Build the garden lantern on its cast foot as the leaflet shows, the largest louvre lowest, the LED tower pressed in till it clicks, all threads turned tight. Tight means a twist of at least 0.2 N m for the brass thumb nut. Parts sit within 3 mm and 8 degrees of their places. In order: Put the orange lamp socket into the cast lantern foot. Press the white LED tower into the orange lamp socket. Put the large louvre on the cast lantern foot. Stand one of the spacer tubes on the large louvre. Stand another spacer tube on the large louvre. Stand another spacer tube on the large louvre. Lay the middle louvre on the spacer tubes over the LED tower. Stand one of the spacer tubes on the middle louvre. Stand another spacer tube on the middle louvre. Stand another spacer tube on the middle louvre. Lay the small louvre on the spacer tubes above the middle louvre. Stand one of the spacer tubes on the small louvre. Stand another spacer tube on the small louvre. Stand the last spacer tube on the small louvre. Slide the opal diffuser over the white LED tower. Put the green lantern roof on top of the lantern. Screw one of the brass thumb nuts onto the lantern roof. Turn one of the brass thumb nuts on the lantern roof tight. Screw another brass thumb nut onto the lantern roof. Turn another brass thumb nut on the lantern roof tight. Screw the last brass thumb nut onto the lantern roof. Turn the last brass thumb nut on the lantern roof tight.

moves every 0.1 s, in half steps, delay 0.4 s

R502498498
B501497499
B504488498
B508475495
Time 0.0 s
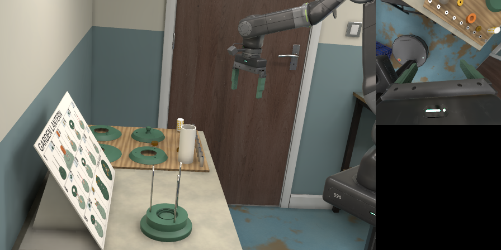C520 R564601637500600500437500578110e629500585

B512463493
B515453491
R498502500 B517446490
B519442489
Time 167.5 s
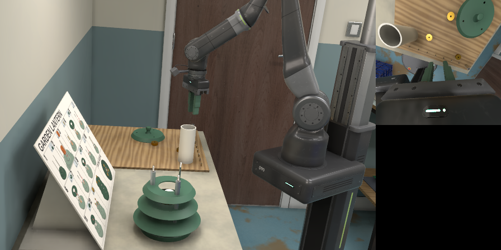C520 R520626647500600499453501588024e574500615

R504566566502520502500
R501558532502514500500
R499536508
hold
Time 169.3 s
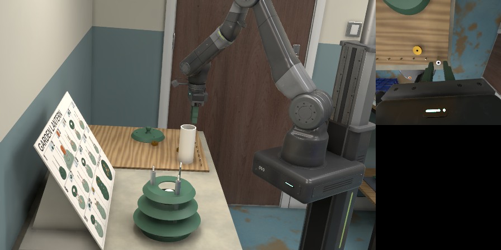C520 R522647683500600500484500599024e558515640

hold
R502498498
R502498498500502500483
hold
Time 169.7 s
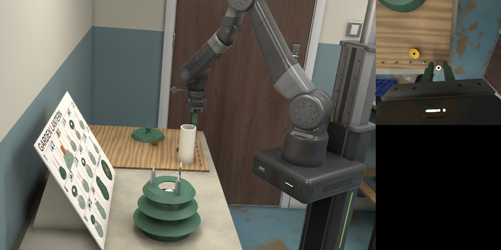C520 R522655683500600500484500599024e554519642

hold
hold
hold
hold
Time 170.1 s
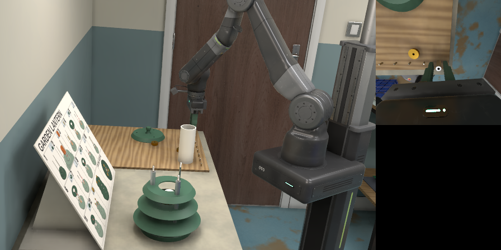C520 R522655683500600500485500599024e554519642

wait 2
R500468498500498500500
R501434494500496500500
R499412470500488500500
R497410440500478500500
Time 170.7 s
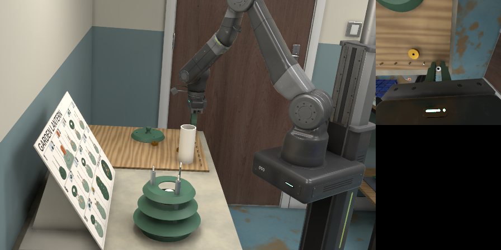C520 R522655683500600500485500599012e554519642

R494422412500472500500
R492438396500472500500
R491452386500472500500
R492458382498470500500
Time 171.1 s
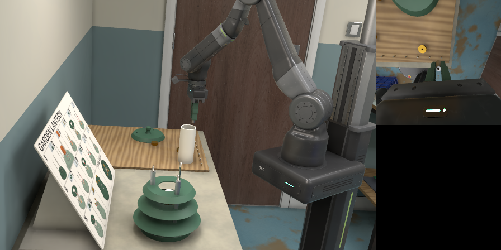C520 R522641678500600500478500598012e560512637

R492462380498470500500
R492466380498472500500
R492470380498472500500
R491472378498472500500
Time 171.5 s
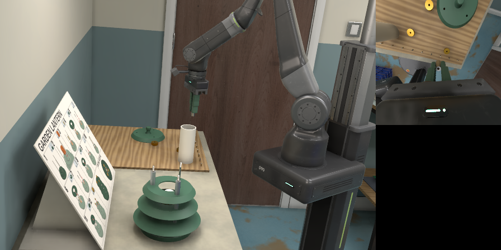C520 R520628656500600501458499591012e571502620

R491474376498472498500
R491476376498472498500
R491476378498472500500
R491478376498470500500
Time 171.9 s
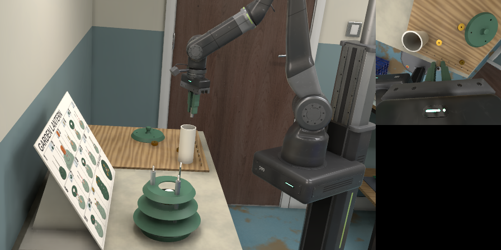C520 R518621630500600501439499580012e579498608

R491480376498470500500
R489480376498472500500
R491482376498472500500
R489484374498472500500
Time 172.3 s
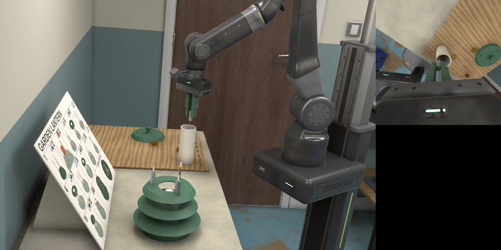C520 R516615600500600500422500562012e586496598

R489486374500472500500
R489486374500472500500
R491488376498472500500
R491490376498470500500
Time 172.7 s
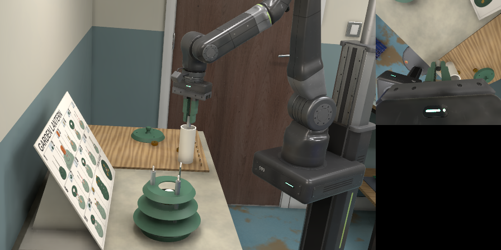C520 R514611577500600500412500547012e586496592

R489494374498470500500
R489496376498472498500
R490502382498474498500
R492510396498476500500
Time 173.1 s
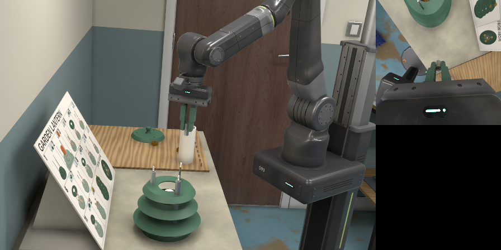C520 R512608550500600501404499527012e583498582

R496522432498484500500
R497528470498492500500
R499520492
hold
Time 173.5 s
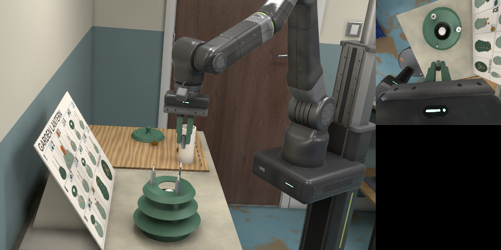C520 R510608524500600500400500506012e578504569

hold
hold
hold
hold
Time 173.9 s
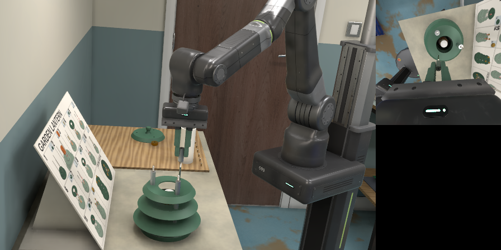C520 R509613517500600500400500501012e575508563

R501498504
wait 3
R502502502
R502506502
R502510502
R500508502
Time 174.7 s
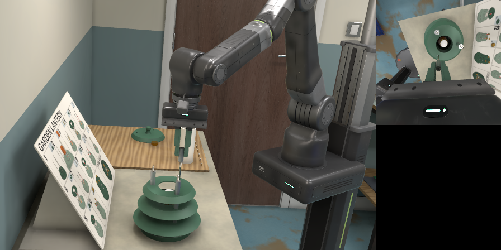C520 R509613517500600500400500501012e575508563

R500504502
hold
hold
R502516502
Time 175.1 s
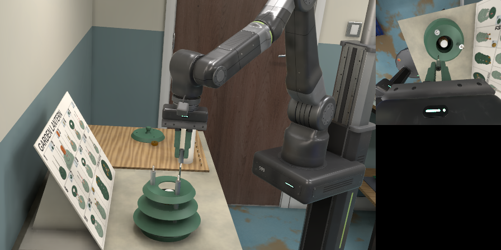C520 R509614517500600500400500501012e575508562

R502534502
R502546502
R502544502
R500534502
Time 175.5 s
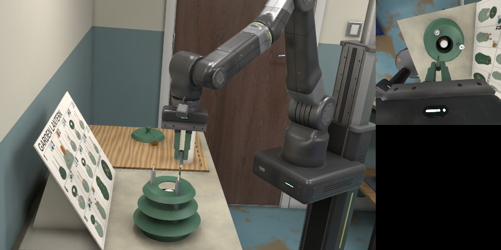C520 R509615517500600500400500501012e574508562

R500522502500500502510
R502510502500500500509
R502502502500500500500
hold
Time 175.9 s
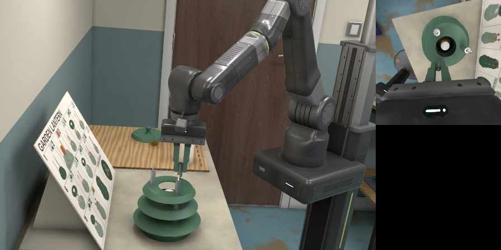C520 R509625517500600500400500501012e572511559

hold
hold
hold
hold
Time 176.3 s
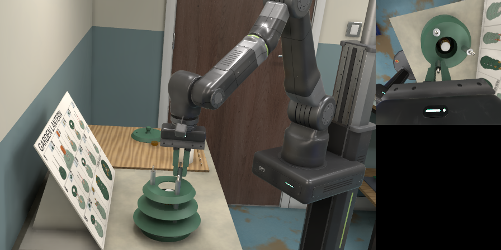C520 R509627517500600500400500501021e571512558

R502472502
R500446502
R502436512500504500500
R504444528500512500500
R505462560500526500500
R506480592500536500515
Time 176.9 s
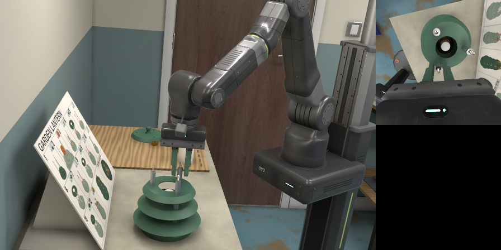C520 R509625517500600500400500501021e571511559

R507492612500542500500
R510498620500546500530
R511502622500546500500
R511504622500546500515
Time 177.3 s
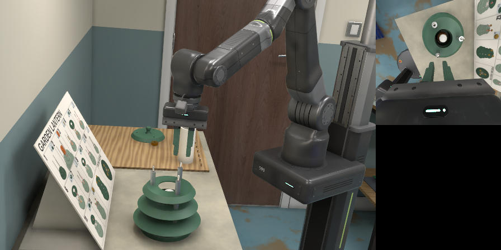C520 R510614524500600500401500511021e576506566

R508506620502546500500
R508508620502546500503
R508510620502546500500
R510512620502548500500
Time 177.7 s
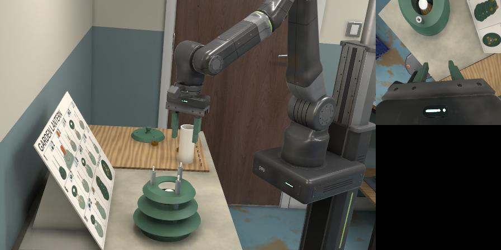C520 R511613549500600499410500543051e580500579

R510512620502548500500
R508514618500546500500
R508518614500544500500
R508522606502540500500
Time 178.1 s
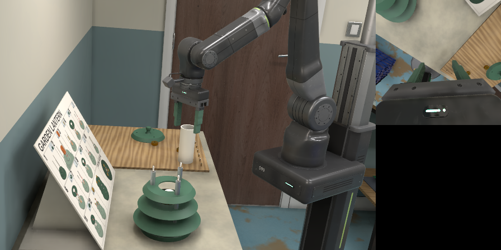C520 R513615575500600499430500571069e583497589

R506528576502530502500
R502530542502520502500
R502520516
R501506504502502500500
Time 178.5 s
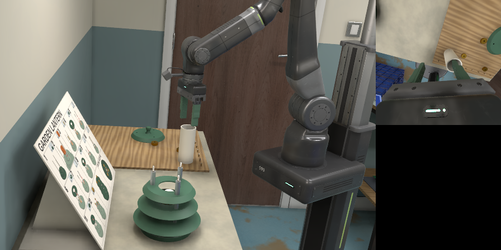C520 R515618600500600499459501591069e582497597

hold
hold
hold
hold
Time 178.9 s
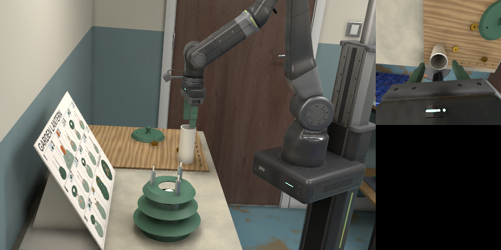C520 R515624612500600499474501597069e578498601

hold
R502498498
hold
R502500498
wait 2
R502516500
